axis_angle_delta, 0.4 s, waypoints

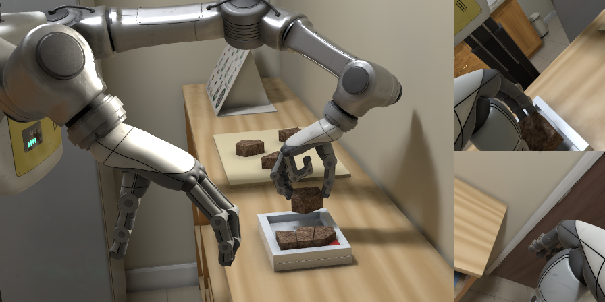R 472 -481 1090, 0 0 -100, 100 0 0, 104, tips 9 -10 133, 25 112 135, 7 113 135, -11 113 131. L 594 90 938, 0 0 -100, 100 -2 0, 50, tips 13 -16 134, 26 -81 136, 7 -82 136, -11 -46 60. Base. Camera 654 -1204 1427, -15 94 -30, 99 14 -6

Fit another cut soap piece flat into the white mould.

right position: 0.0 0.0 0.0
left position: 0.1 0.2 -0.1; rotation: -0.58 -0.36 -0.73 0.3; gripper: 3.5; thumb: -0.1 -1.9 -0.3; index: -0.1 0.9 -0.1; middle: 0.0 0.9 -0.2; ring: 0.0 0.0 0.0
base: 0.0 0.0 0.0
